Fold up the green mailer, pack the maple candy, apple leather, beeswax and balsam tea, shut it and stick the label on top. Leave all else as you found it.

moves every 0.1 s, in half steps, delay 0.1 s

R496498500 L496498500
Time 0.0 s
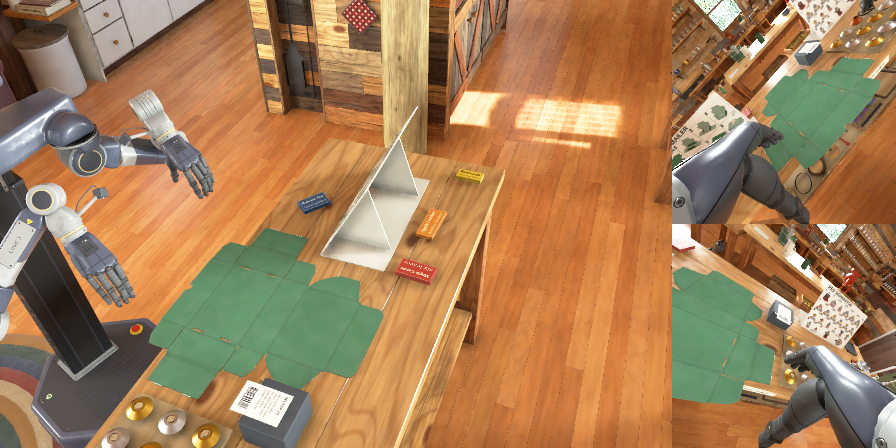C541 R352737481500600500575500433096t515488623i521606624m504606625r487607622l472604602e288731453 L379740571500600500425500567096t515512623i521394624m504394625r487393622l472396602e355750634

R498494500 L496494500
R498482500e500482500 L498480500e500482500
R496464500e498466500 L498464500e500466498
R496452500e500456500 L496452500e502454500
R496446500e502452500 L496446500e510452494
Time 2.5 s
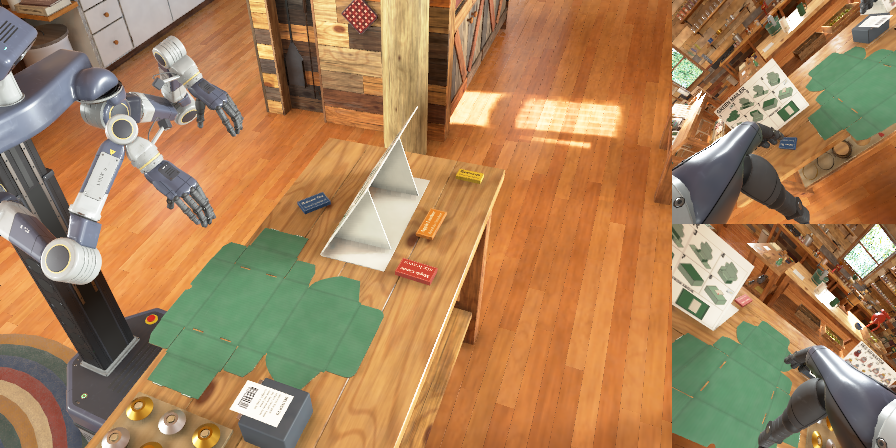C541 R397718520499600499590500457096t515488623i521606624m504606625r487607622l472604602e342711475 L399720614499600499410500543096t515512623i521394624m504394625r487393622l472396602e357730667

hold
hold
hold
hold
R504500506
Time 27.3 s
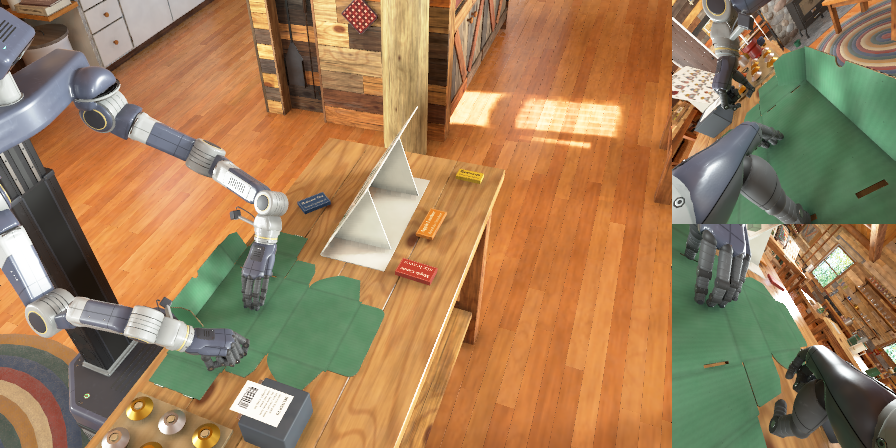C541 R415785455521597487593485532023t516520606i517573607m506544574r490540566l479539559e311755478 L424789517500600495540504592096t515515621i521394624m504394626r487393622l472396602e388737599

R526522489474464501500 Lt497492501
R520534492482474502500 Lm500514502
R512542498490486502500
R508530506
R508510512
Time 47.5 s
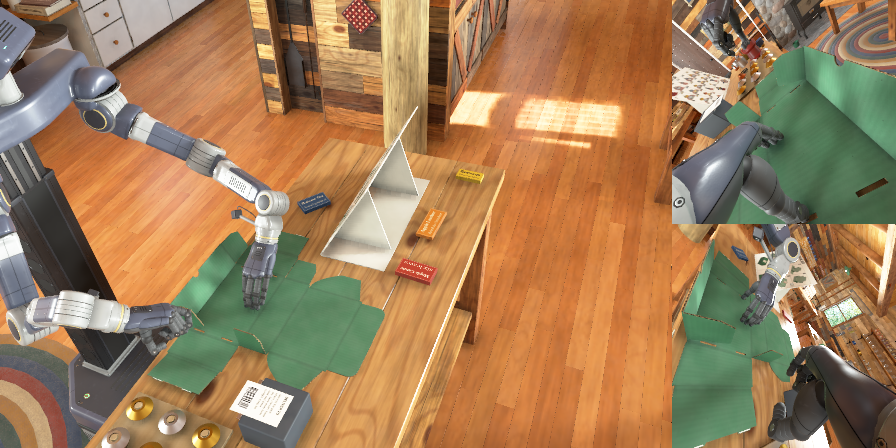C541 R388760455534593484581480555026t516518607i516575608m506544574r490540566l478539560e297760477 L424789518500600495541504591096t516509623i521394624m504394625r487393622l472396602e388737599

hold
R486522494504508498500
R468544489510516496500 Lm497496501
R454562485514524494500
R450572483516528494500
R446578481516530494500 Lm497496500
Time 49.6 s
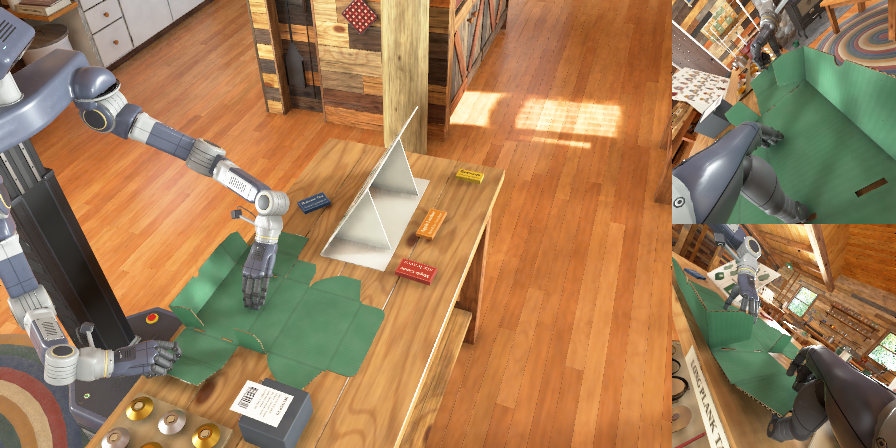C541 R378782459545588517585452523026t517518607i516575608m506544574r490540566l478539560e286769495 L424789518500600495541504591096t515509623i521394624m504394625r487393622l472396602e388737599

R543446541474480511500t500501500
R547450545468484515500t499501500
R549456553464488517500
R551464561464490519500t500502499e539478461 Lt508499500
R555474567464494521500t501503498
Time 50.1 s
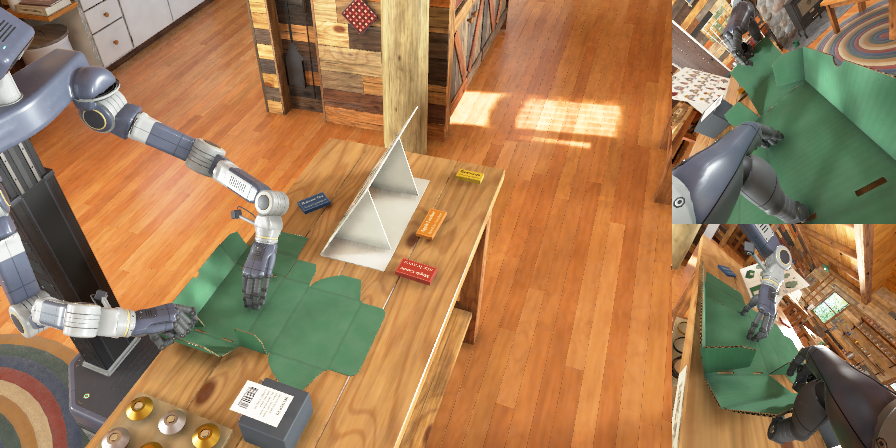C541 R389768470533594496584473547029t515516608i516575608m506544574r490541565l478539560e295764485 L424789517501600495541504591096t515509623i521394624m502394625r487393622l472396602e388737599

R551482561468500517500t502505498 Lm501496500
R524488510484500506500t503506497
R493492448500498494500r500500503
R472488407508496488500t502505497r500499503 Lm503497501
R462484399510496486500r500500501
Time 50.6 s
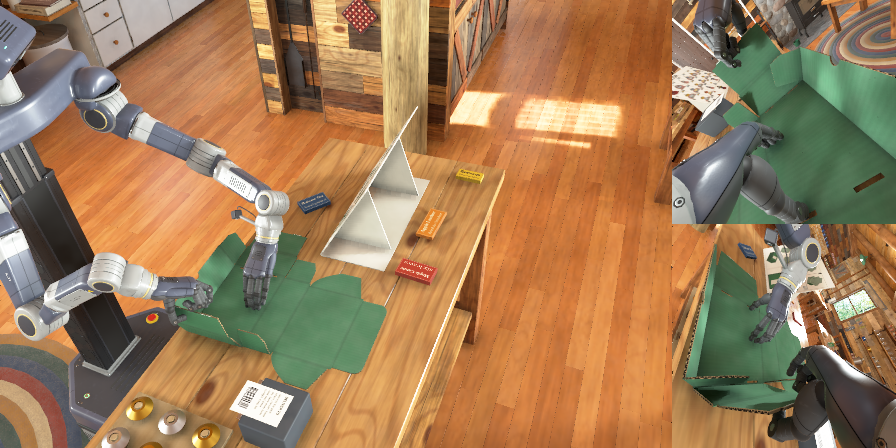C541 R394762471528594480584486553024t517520605i516575608m506544574r490540566l478539560e299761480 L425789518501600496540504591096t517508623i521394624m502392625r487393622l472396602e388737599

R468488421 Lt505501500m502498501
R477494452502498498500t499498501r500500499 Lm502498501
R490498478t499497502
Lm503498501
Rt499498501
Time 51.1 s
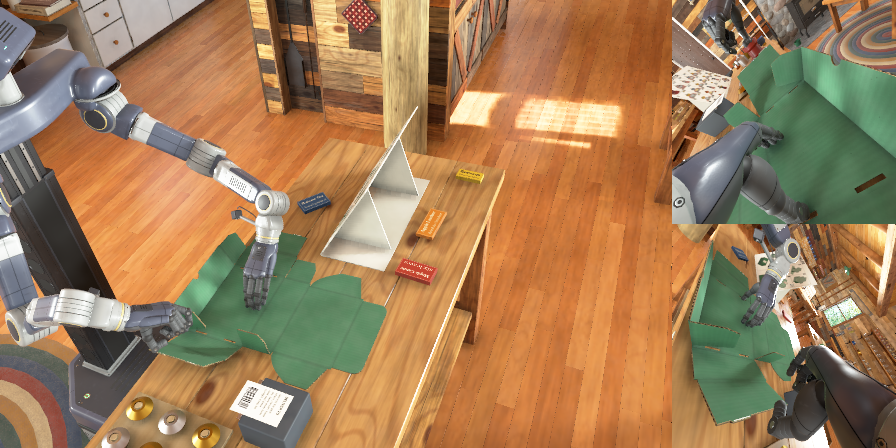C541 R388760456534593484581480554025t517520606i516575608m506544574r490540566l478539559e296760476 L425789517501600495540504592096t517509622i521394624m503393625r487393622l472396602e388737600

R500500500 Lt504500501
Lm503499501
hold
Lt504499500
hold
Lm504498500
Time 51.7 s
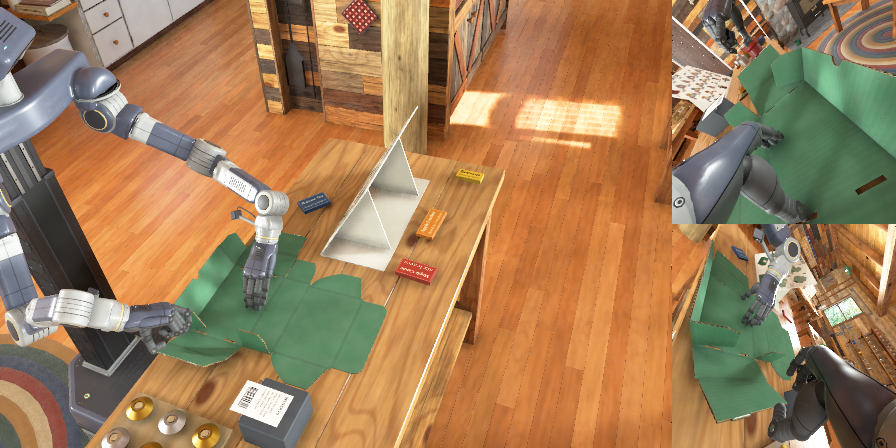C541 R388760455533593484582480554026t516518606i516575608m506544574r490540566l478539559e296760476 L425789517501600495540504592096t516509623i521394624m503393625r487393622l472396602e388737600

Lt503499500
hold
Lt502500500
Lm503500501
Lm503501502
hold
hold
hold
Lm503502501
hold
hold
hold
hold
Lm504502502
Lm504503502
hold
hold
hold
hold
hold
Lm503504502
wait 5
Lm503504502
hold
Lm503505502
hold
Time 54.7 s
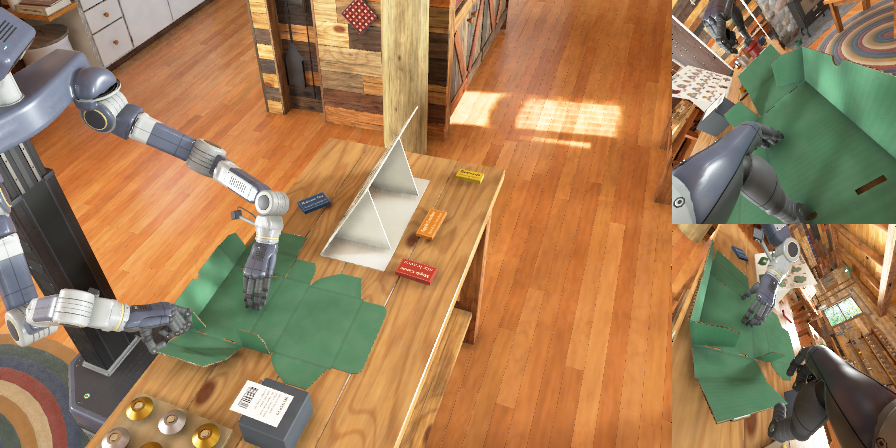C541 R388760455533593484582480554026t516518606i516576608m506544574r490540566l478539559e296760476 L425789517501600495539505592096t516509622i521394624m504393625r487393622l472396602e388738600

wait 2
Ri500500501
Rt501497507i500505509m499500508
Rt502488515i502516516m499506527
Rt502478516i505525514m499532545
Rt499476510i506522507m501554540
Rt498482502i504511501m503549522
Rt498491499i503504500m500530504 Lm503506502
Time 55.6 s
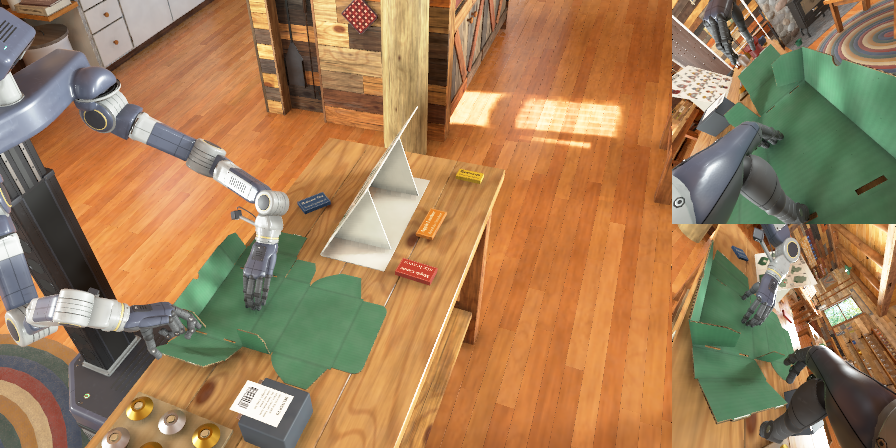C541 R388760455533593484582480554091t517492624i522605624m506591626r490540566l478539559e296760476 L425789517501600495539505592096t516509622i521394624m504393625r487393622l472396602e388738600

Rm500515500
hold
hold
hold
Rm500501500
R504498508502502502500 L490526510
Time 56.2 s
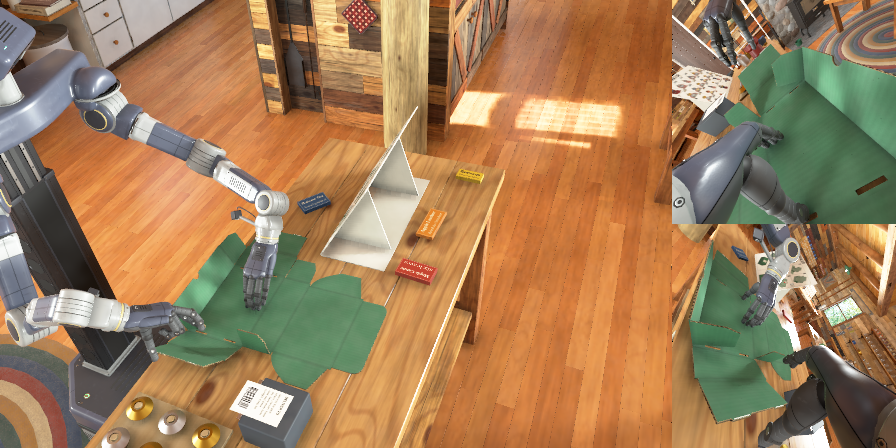C541 R388760455533593484582480554096t516488623i524604625m506606626r490540566l478539559e296760476 L424789517501600495539505592096t516510622i521394624m504393625r487393622l472396602e388738600

R511492534510502512500 L492496508506500504500e506492506
R521486562518502520500 L492456510504496504500
R526480587521504526500 L498410514500486502500
R530482603521504530500 L497392528498472504500t498503501m498497499
R534494607515504528500 L493416550494456508500t497503501m497495498
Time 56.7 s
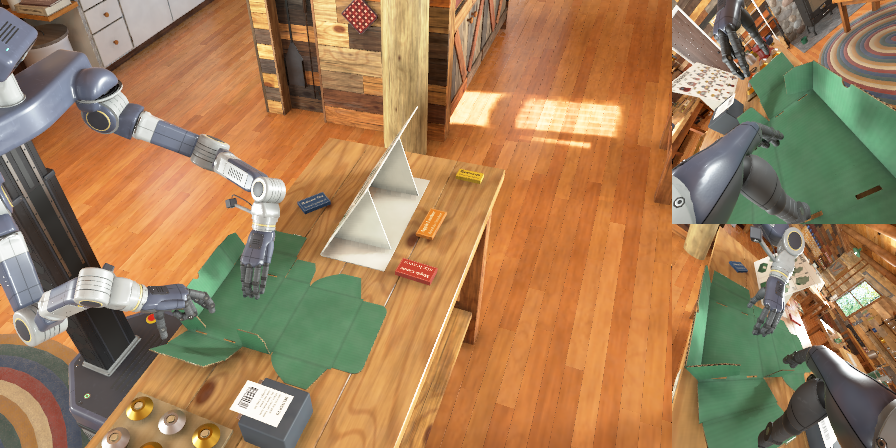C541 R393757474513599498586489549096t516488623i524604625m506606626r490540566l478539559e306755474 L424774520498600496528504596096t518510623i521394624m506398627r487393622l472396602e389736608

R538512605508506522500 L491448564492444512500e474530585
R538532599502506516500 L493464570490440514500
R534554585498504512500 L491470570490440514500
R521580554496502506500 L487476568490440512500
R509592526498502502500e480526522 L483484562490442510500t500501500
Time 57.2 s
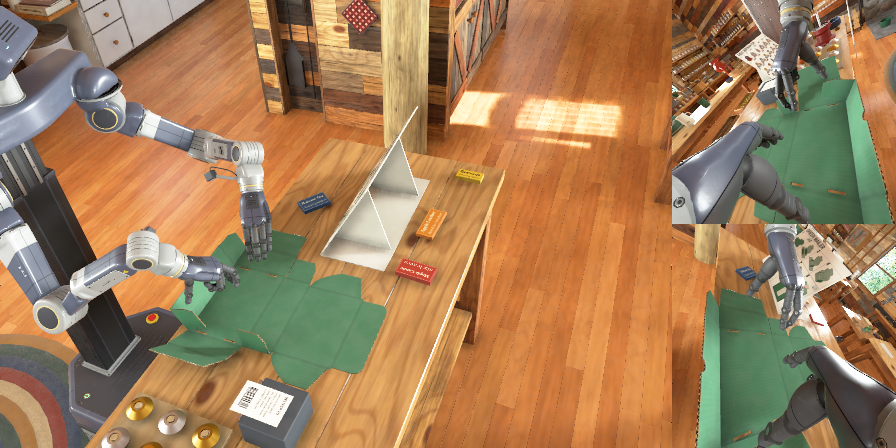C541 R401768497498600499589502545096t516488623i524604625m506606626r490540566l478539559e314755481 L421763539493598483472514595096t515512623i521394624m504394625r487393622l472396602e377747629

R502580508 L477494556488442510500
R498556500 L473506549486442510500
R496528500 L469512547484442508500
L467516545484442506500
L467518545484442506500e363558451
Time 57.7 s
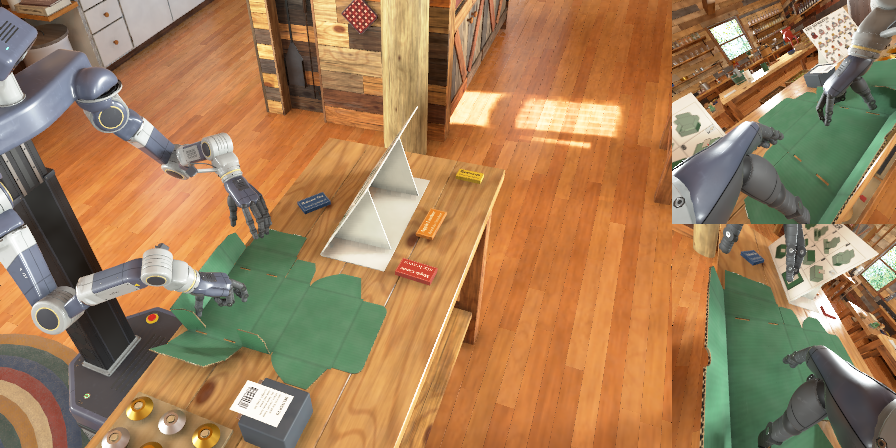C541 R402781499498600499589503545096t516488623i524604625m506606626r490540566l478539559e310759484 L414764552501594466425523562096t515513623i521394624m504394625r487393622l472396602e348765630

L469516541486446506500e361544429
L475512531490456504500e380526409
L482510520494470504500e412512410
L490508508498486502500
L494506502
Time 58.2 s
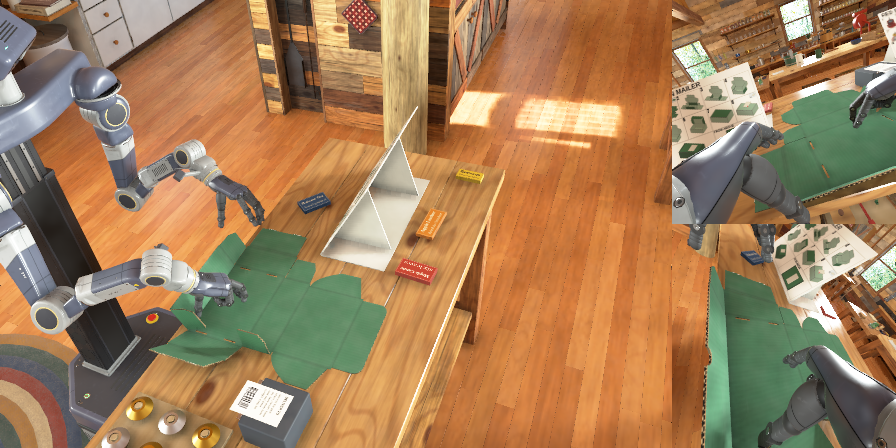C541 R402781498498600499589502545096t516488623i524604625m506606626r490540566l478539559e310759484 L409766559512590459408525529096t515513623i521394624m504394625r487393622l472396602e320772609

hold
hold
hold
hold
R496498500 L496500500
hold
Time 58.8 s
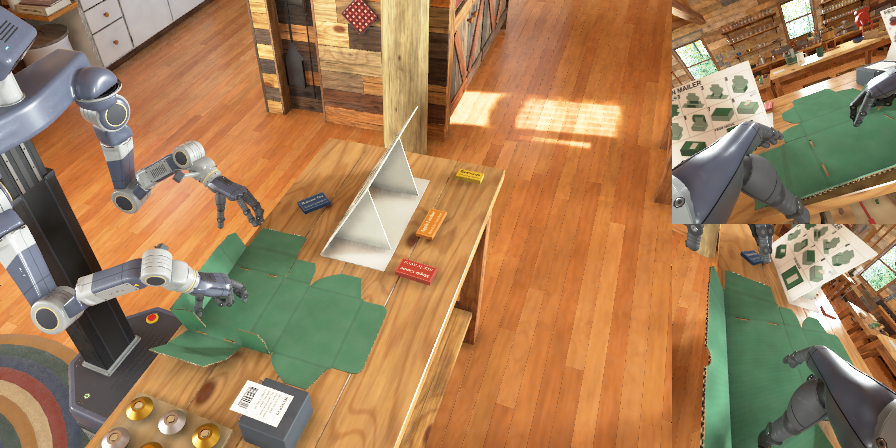C541 R402781498498600499589502545096t516488623i524604625m506606626r490540566l478539559e310759484 L409767559511591459408525530096t515513623i521394624m504394625r487393622l472396602e319772609

R496498502 L496500502
hold
R498498500
hold
hold
hold
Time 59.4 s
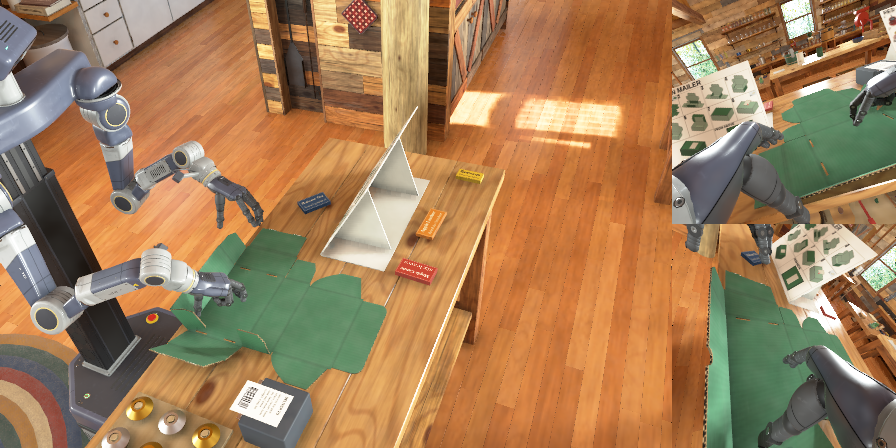C541 R401781498498600499589502545096t516488623i524604625m506606626r490540566l478539559e310759484 L409767559511591459408525530096t515513623i521394624m504394625r487393622l472396602e319772608

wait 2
Li499500500m500513500r500505501
Li497500500m500539491r500528499l501515506
L498498500i495500499m501556468r501560477l505546502
Lm502546454r502558452l507563477
Li497500500m502522460r505533448l506546454
Li499497499r503507469l504518458
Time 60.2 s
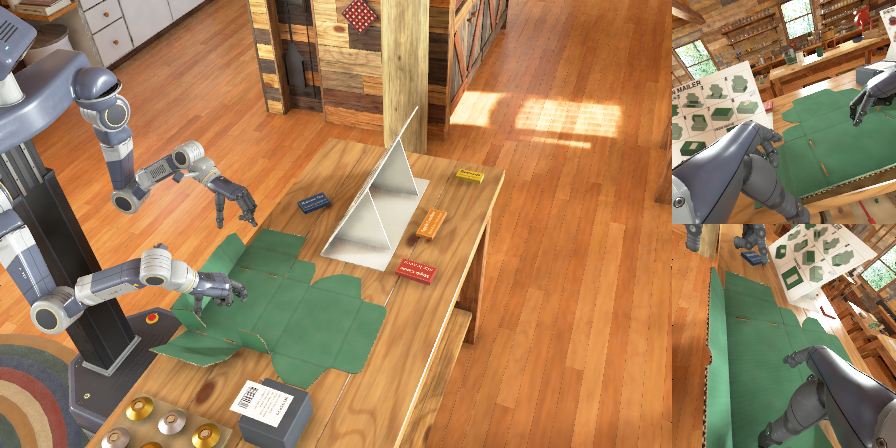C541 R401781498498600499589502545096t516488623i524604625m506606626r490540566l478539559e310759484 L409767559511591459408525530071t515512623i516398625m505454587r490458587l477455593e319772608

Lr500500489l500500480
Ll501500497
Lr499500498l501500497
Ll501500498
Ll500499498
hold
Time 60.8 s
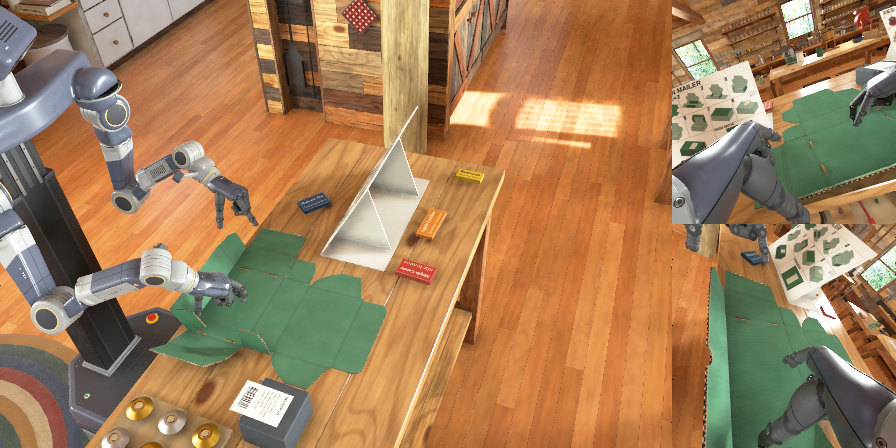C541 R401781498498600499589502545096t516488623i524604625m506606626r490540566l478539559e310759484 L409767559511591459408525530072t515513623i516394624m506456574r490460566l479461560e319772608

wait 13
R498502502 L498504500
R498520502 L504528498e481498472
R498538502 L512556496e469494453
R498540500 L522576490e477494466
R498534500 L532580487e498498496
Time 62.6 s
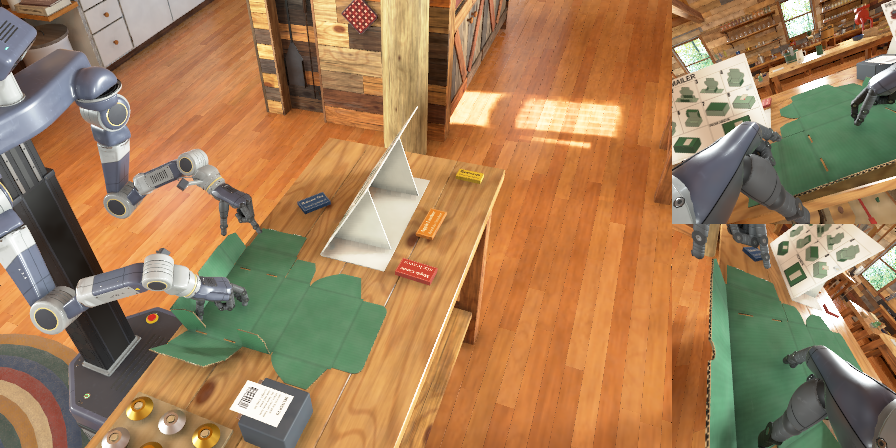C541 R401787499498600499589502545096t516488623i524604625m506606626r490540566l478539559e308761485 L412778558511591459408524530072t515513623i516394624m506456574r490460566l479461560e314771601

R498530500 L538552483
R496536502 L544518483500500500500
R496536502 L550504479t500499500
L555504473
Rm499501502 L549500463
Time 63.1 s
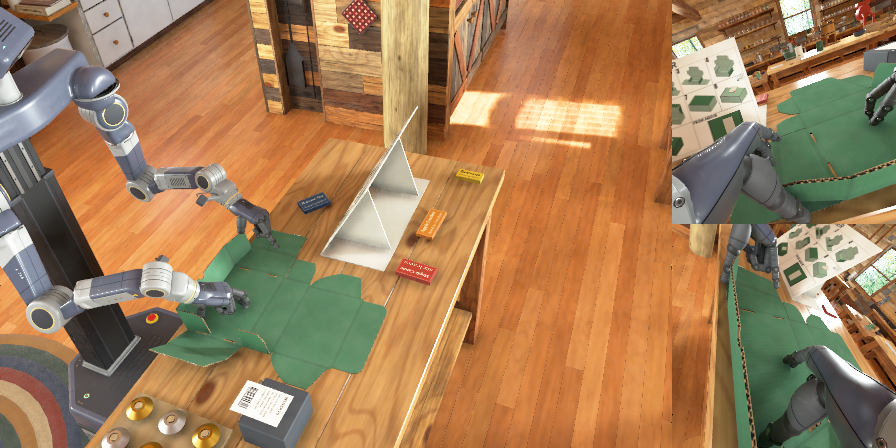C541 R402789499503600500589498545096t515487623i524604625m507605624r490540566l478539559e305762487 L424785553510591459408524530072t516512623i516394624m506456574r490460566l479461560e335769624

Rt500501500i500502499 L539496457
Rm498502502 L525494443
Ri500503499m498503503 L512494426t500497501
L490498422
R496532500498500512500t500502501 L472500427t501497501e521498474
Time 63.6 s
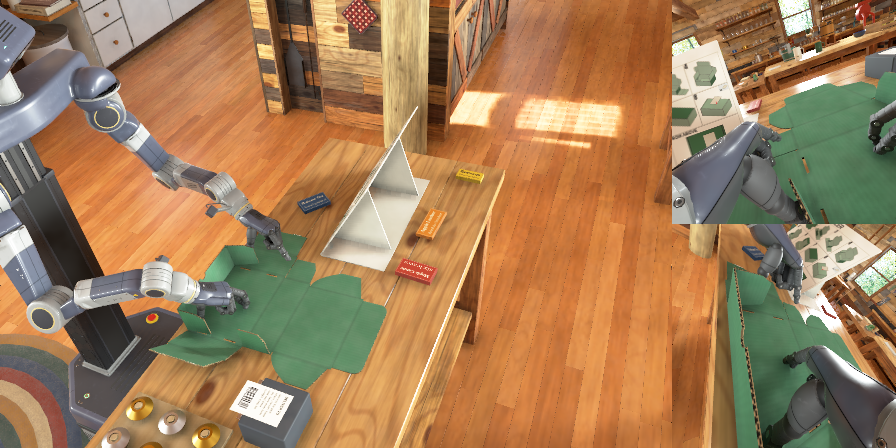C541 R402789499503600500589497545096t515487622i524606624m507605625r490540566l478539559e305762487 L429783536510591459408524530072t514513623i516394624m506456574r490460566l479461560e352765623

Ri500501500m498504502 L459500447
Rt499503501 L455500467t502499500
Ri500499500 L458502481
Rm497505501 L466502489t503501499
L474502495
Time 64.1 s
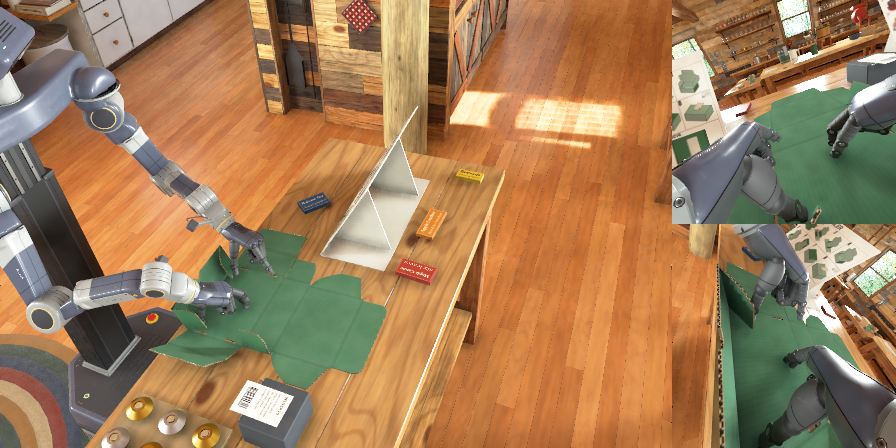C541 R402789499503600500589497545096t515487623i524605624m507605625r490540566l478539559e305762487 L418783527511591459408525530069t515509623i516394624m506456574r490460566l479461560e348768619

Rm497505501 L480502498t502501499
Rt500503500m497506501 L490502500t501499500
hold
Rm496506501
Rt500504500
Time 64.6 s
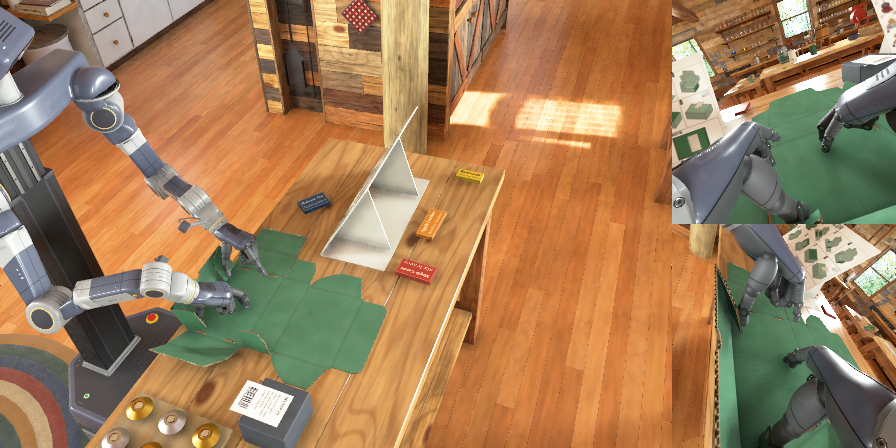C541 R401789499503600500589497545096t515488622i524606624m507606625r490540566l478539559e305762487 L415783527511591459408525530067t516508623i516394624m506456574r490460566l479461560e345769619

Rt500504501
Rt500504501
L504504498
Rm496506501 L508506498
Lt499500500
Rt500505501
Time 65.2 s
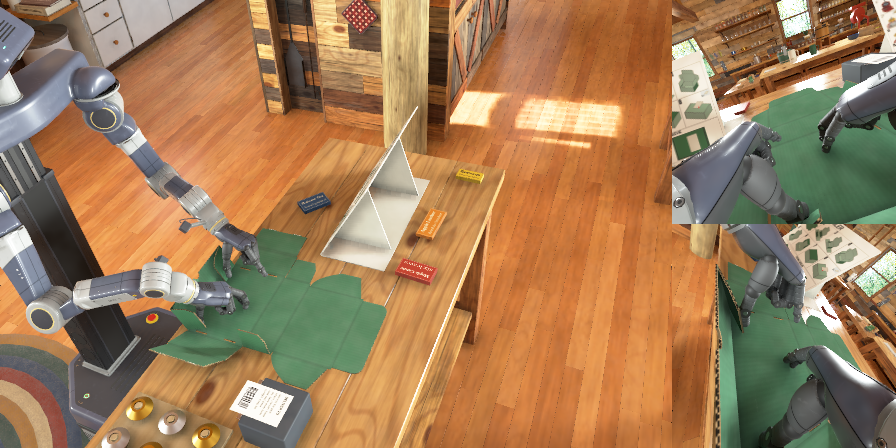C541 R401789499503600500589497545096t515488622i524606624m506606625r490540566l478539559e305762487 L415783527511591459408525530067t517508623i516394624m506456574r490460566l479461560e345768619

hold
Rt500504501
Rm496506501
hold
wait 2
L528504503t499489502i499508502
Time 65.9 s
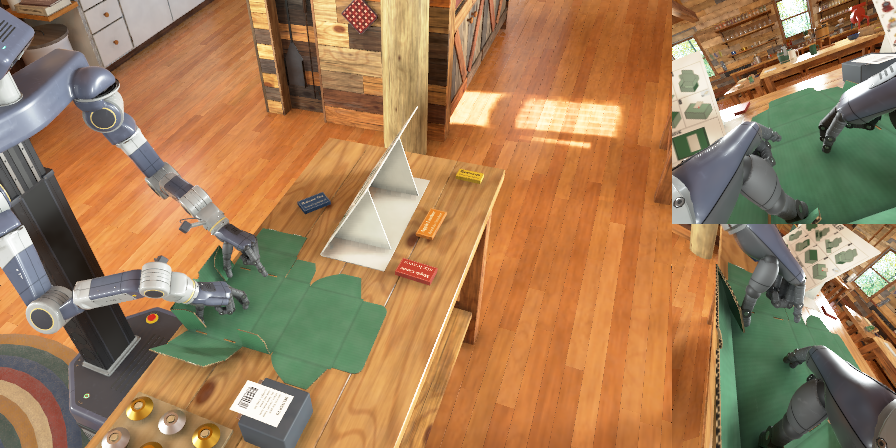C541 R401789499503600500589497545096t515488622i524606624m506606626r490540566l478539559e305762487 L415783527511591459408525530066t516507623i516394624m506456574r490460566l479461560e345768619

Rm496507500 L550504507t500485496i500511502
L566502521t500485490i500512501
L571500535t500489486i500511495e540480523
L569492545504504498500t501490486i500510490e541476531
L563488547512510494500t500493492i500512483
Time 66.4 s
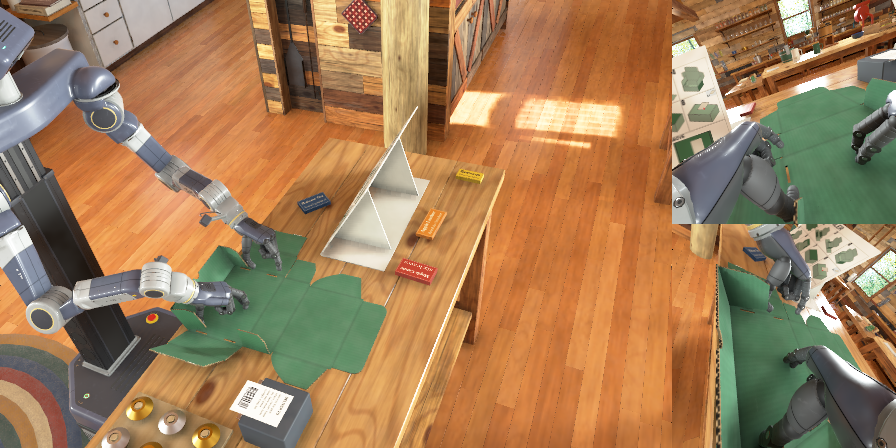C541 R401789499503600500589497545096t515489622i524606624m506606626r490540566l478539559e305762487 L431782534511591460408525531036t516486611i515414621m506456574r490460566l479461560e356764624

Rm496507500 L553492533518520490500t500495496i501511487
L546500517522532488500t500492498i500504503m500500499r500500499l500500499
L542504511524536489500t500499500i500498501m499500500r500500501
L542504509524536489500t500498499i500502497m500500499r501500500
L540506505524538487500t501492498i502512491m500500497r500500498l500500498
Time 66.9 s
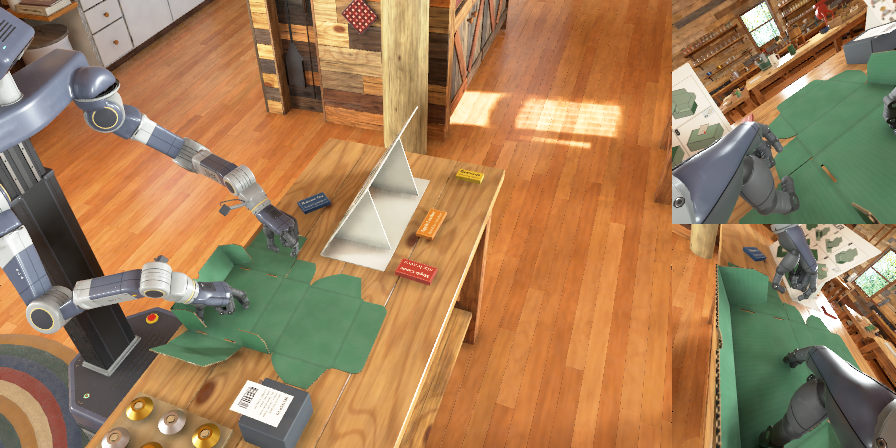C541 R401789499503600500589497545096t515489622i524606624m506606625r490540566l478539559e305762487 L443782541512596477424524560025t516479606i516422611m506456574r490460566l479461559e371752630

Rt501504501m496507500 L538508503524538485500t501484495i503519491r500500497l501500497
L536510499522538484500t500504501i500498499m500500501r500500501l500500501
L532512493520538484500r500500502
L530516489518538482500l500500502e534464487
Rm496507500 L530518489518538482500m500500501
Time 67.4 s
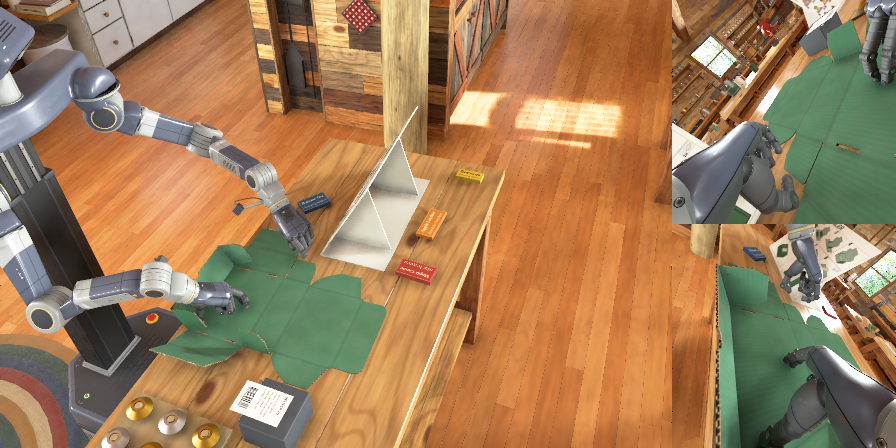C541 R401789499503600500589497545096t515488622i524606624m506606625r490540566l478539559e305762487 L452784541521597491455518587024t516480606i516425607m506456574r490460566l478461560e383740629

L530520491518538482500
L526524489518536482500
Rm496508500 L518536490512526486500
L510544492506514494500
L502532490504506498500
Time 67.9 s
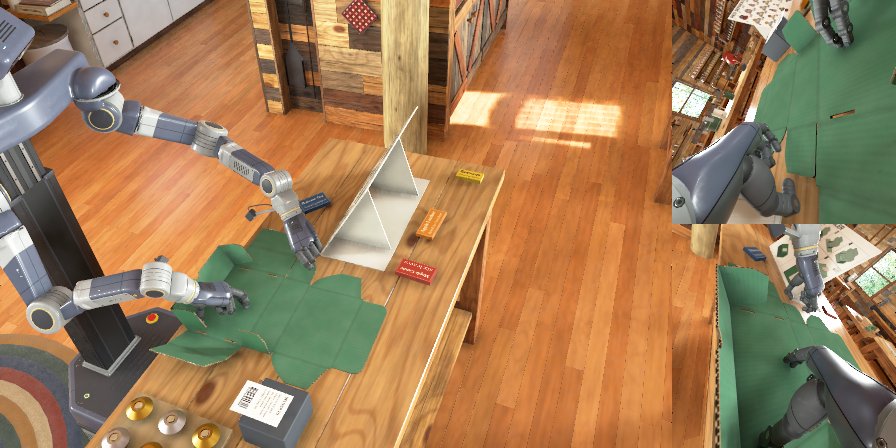C541 R401789499503600500589498545096t515488622i524606624m506607625r490540566l478539559e305762486 L458792539532595497481509598025t516481607i516425607m506456574r490460566l479461560e387737621

L498512486
L496502486
R498532502t500504501 L496500486
Rm497505500 L496492486506500498500
L496480486512500494500
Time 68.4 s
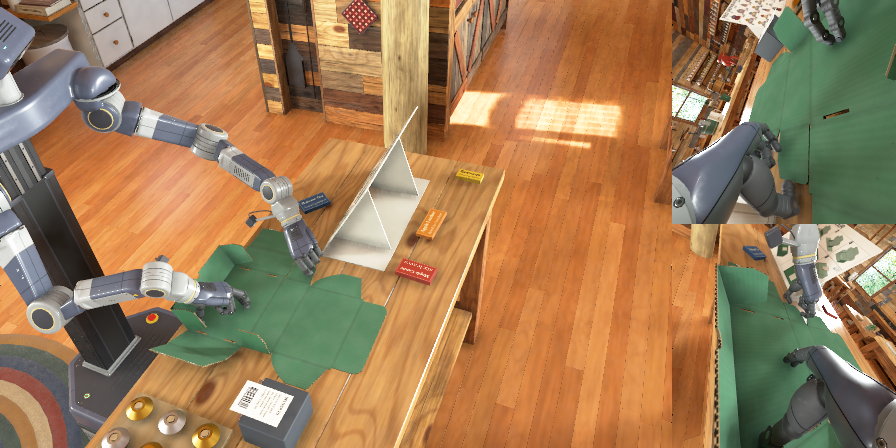C541 R402789499503600500589498545096t515488622i524606624m505609625r490540566l478539559e306762486 L458792537533594500482506598027t515483608i516425607m506456574r490460566l479461560e388737619

Rm498504501 L494470484516500492500e518468496
L490466482516500494500t502498498e520464492
Rm498503502 L489460474510500496500t503498498
L485458466
Rm499503501 L481464460t504497498
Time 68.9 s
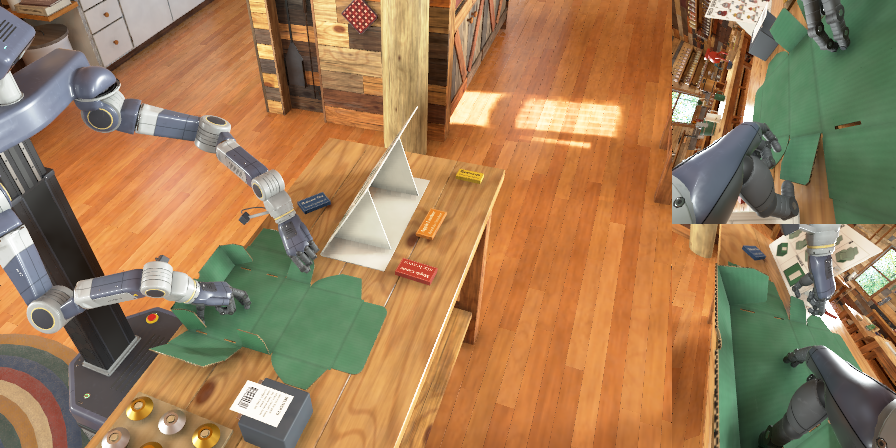C541 R402789499503600500589498545096t515488622i524606624m505608625r490540566l478539559e305762487 L456782533538592510483497598027t514483607i516425607m506456574r490460566l479461560e392729618

Rm499502501 L479472454498500502500
L477484448492500504500t505498498
Rm499501501 L475498443486500508500
L473518439484500510500t505500499e495514474
Rm500500502 L473536439486500508500t505502500e493518470
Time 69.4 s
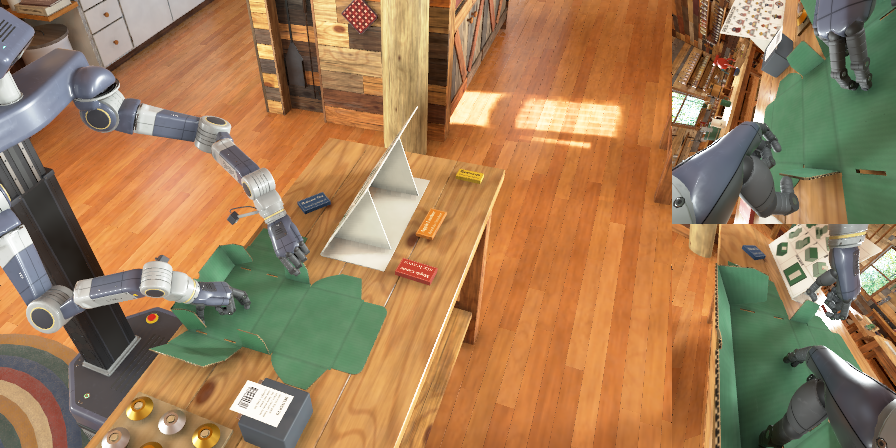C541 R401789499502600500589498545096t515489623i524606624m505609625r490540566l478539559e306762486 L450775519534594501483505598022t516477604i516425607m506456574r490460566l479461560e393728611

Rm500499502 L479552450490498506500t504504502
Rm500498502 L487554460t502504502
Rm499498502 L489546472t500503501
Rm499498502 L490544482
Rm499497502 L496538488t499501500
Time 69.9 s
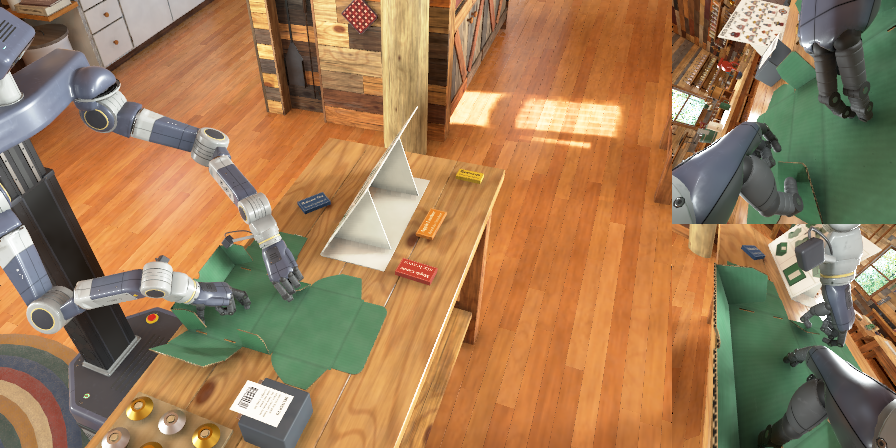C541 R402789498503600500589498545096t516488623i524606624m507609625r490540566l478539559e306762486 L445788509532595497482509598026t520482606i516425607m506456574r490460566l479461560e391733604

L500528492t499501500
Rt498504500m499496502 L500516496t498501500
L500506502
L506476512
Rt499505501m499495502 L512446522500504500500t500501500e515478530
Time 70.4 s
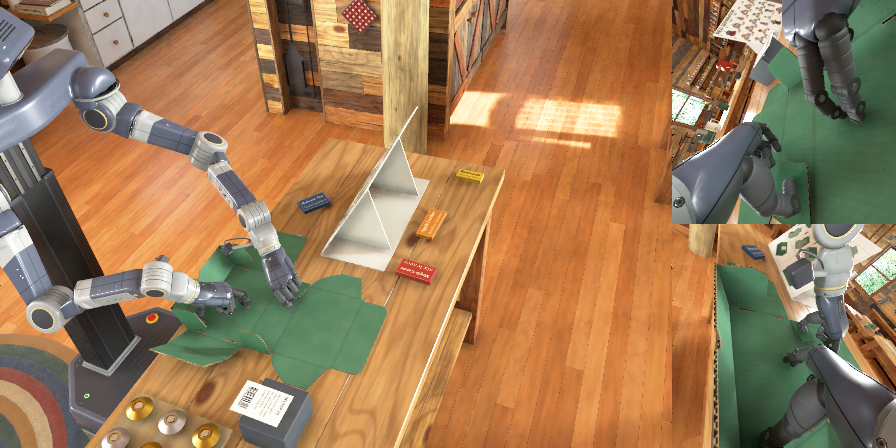C541 R402789498502600500590498545096t516488622i524606624m506609625r490540566l478539559e306762487 L445789509532595498482509598027t517482606i516425607m506456574r490460566l479461560e390734604

Rm499495503 L513452530502520496500t499500500
Rm499495503 L513480534506536490500t499499500
Rm499494503 L513494534506542488500
Rt498505502 L513496536506544490500
Rm499494503 L513496536506544490500
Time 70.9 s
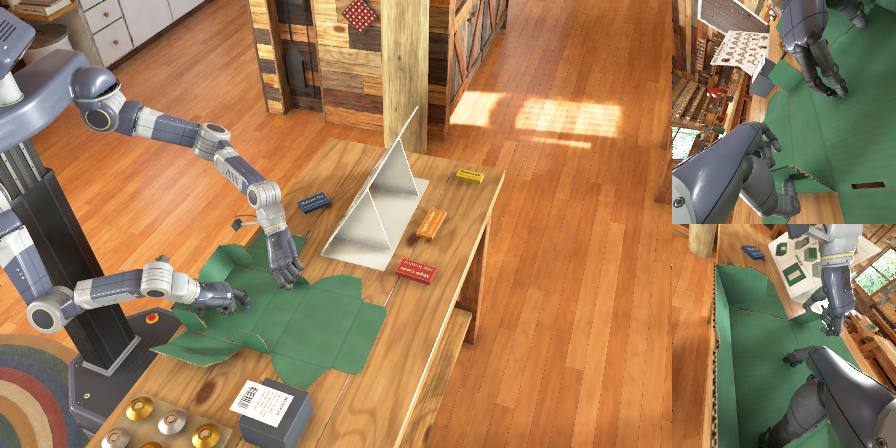C541 R402789499503600500589498545096t516488622i524606624m506608625r490540566l478539559e306762487 L449782518538592491513504599026t516482606i516425607m506456574r490460566l479461560e392731610

L513494534506542490500
Rt498505500m499494503 L511500526504526492500
L508504516
L504504508
Rt498505501
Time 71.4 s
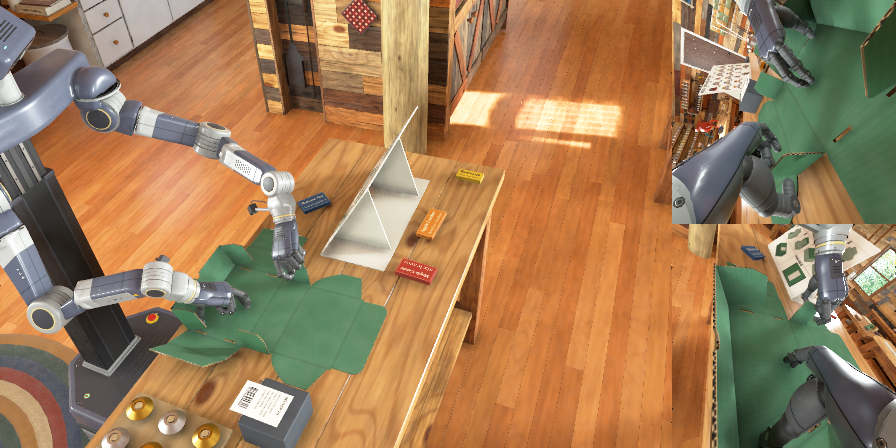C541 R402789499503600500590498545096t515489622i524606624m506608625r490540566l478539559e305762487 L451781524540590485533500594026t516482606i516425607m506456574r490460566l479461560e392731612

Rt499504501
Rm499493503
Rt499504501
hold
L500500500
L498500500
hold
Rm500493502
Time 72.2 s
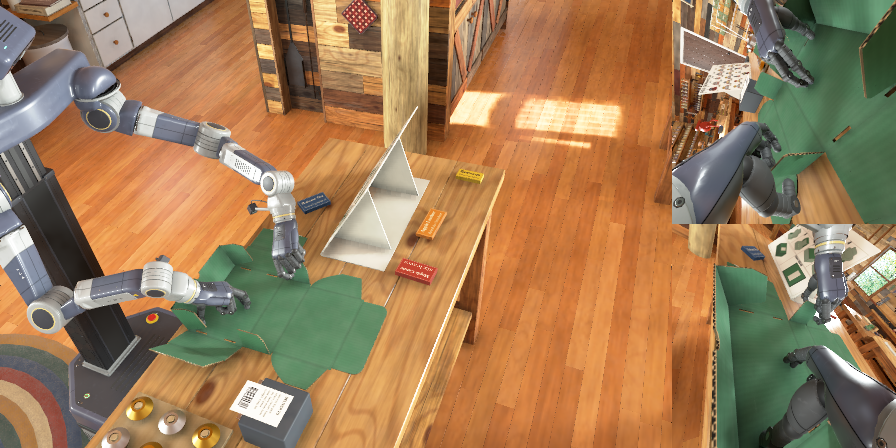C541 R402789499503600500589497545096t515488622i524606624m506607625r490540566l478539559e305762487 L451781524540590486533500595026t516482606i516425607m506456574r490460566l479461560e392731612

hold
hold
hold
hold
Rt500504501m499492503
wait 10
Rm500491503
hold
hold
Rm499491503
hold
hold
hold
hold
Lt500499500i500501500
Lt500495500i500505500
hold
Li501505500
Li501505500
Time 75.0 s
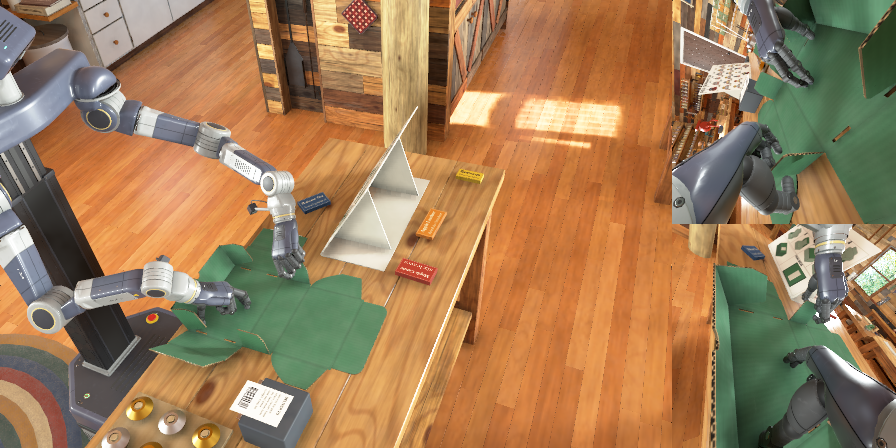C541 R402789499503600500589498545096t515488622i524606624m506607625r490540566l478539559e306762487 L451781524540590486533500595019t516477606i517430607m506456574r490460566l479461560e392731612

Rm499490503 Li501505500
Lt501498500i500504500
Lt501497500i500504500
Rt500504501 Lt501496500i500504500
Lt500496500i500505500
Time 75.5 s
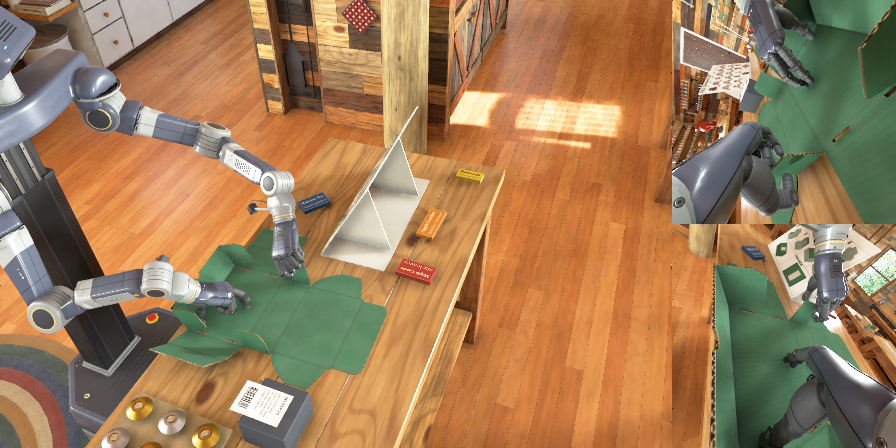C541 R402789499503600500589497545096t515488622i524606624m506607625r490540566l478539559e306762487 L451781524540590486533500595012t517474606i518436607m506456574r490460566l479461560e392731612

Lt500496500i500505500
Lt500496500i500505500
Lt500497500i500505500
Lt500497500i500505500
Lt500496500i500505500
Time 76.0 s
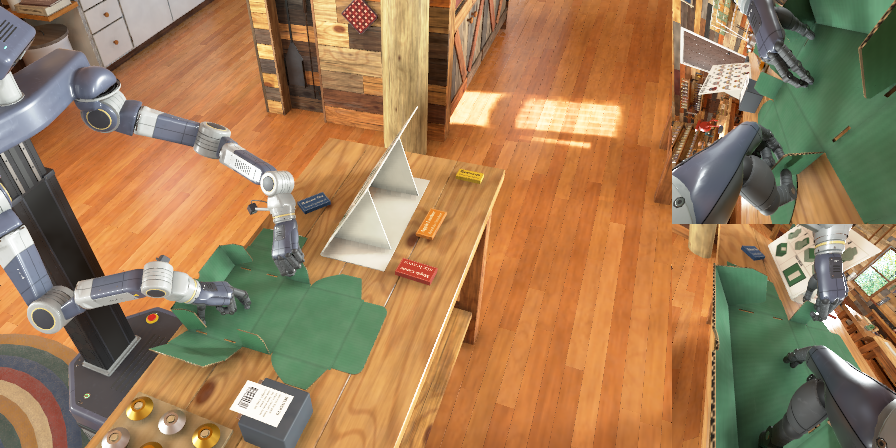C541 R402789499503600500589497545096t515488622i524606624m506607625r490540566l478539559e306762487 L451781524540590486533500595003t517468607i518443608m506456574r490460566l479461560e392731612

Lt500496500i500505500
Rm500490503 Lt500496500i500504500
Lt500499499i500501499
Lt501496497i501504497m500500498r500500498l500500498
Lt502491494i502507494m500500497r500500497l501500497
Lt502489494i502509494m500500497r500500497
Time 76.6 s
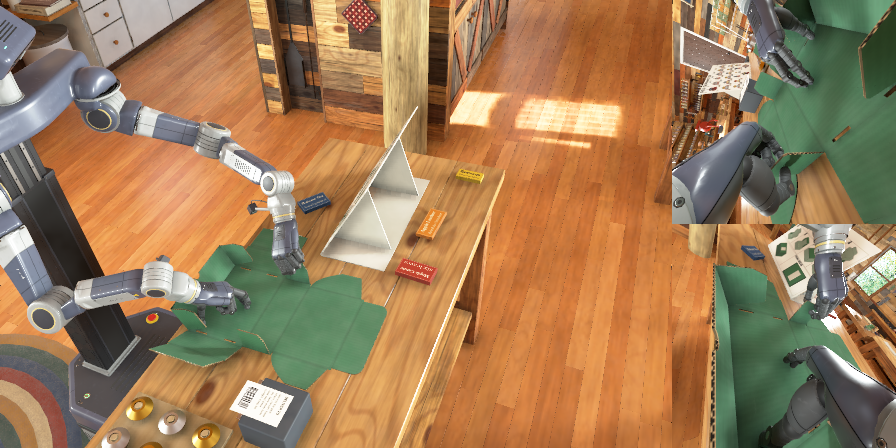C541 R402789499503600500589497545096t515488622i524606624m507607625r490540566l478539559e306762487 L451781524540590486533500595000t517465606i520449606m506456573r490460565l479461559e392731612

Rt500504501 Lm500500497r500500497l501499497
Rm499490503 Lt501488494i500509495m500500497r500500497
Lm500500497r500500497l500500498
Lm500500497r500500497l500500498
Li501509494m500500497l500500498
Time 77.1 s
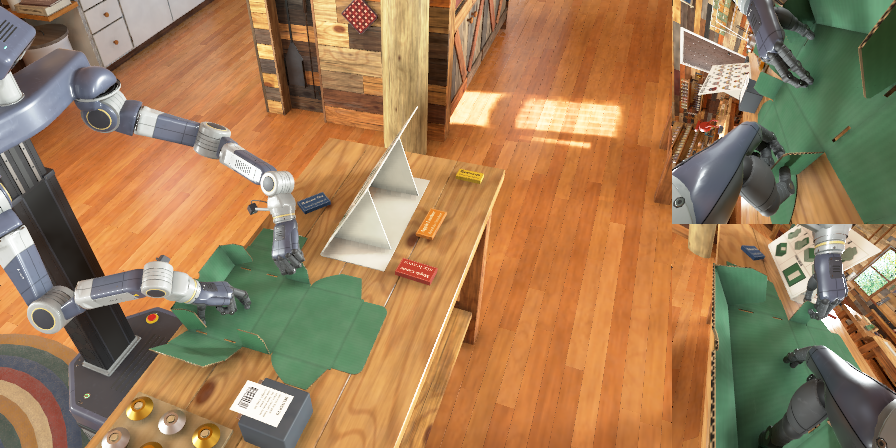C541 R402789499503600500589497545096t515488622i524606624m506607625r490540566l478539559e306762487 L451781524540590486533500594000t517464606i520450606m506455570r490460560l479460555e392731612

Lm500500497r500499497l500499498
hold
L500500500m500500497l500499498
L500496502m500500497r499499499
L496492504500502502500
L488488508502502502500
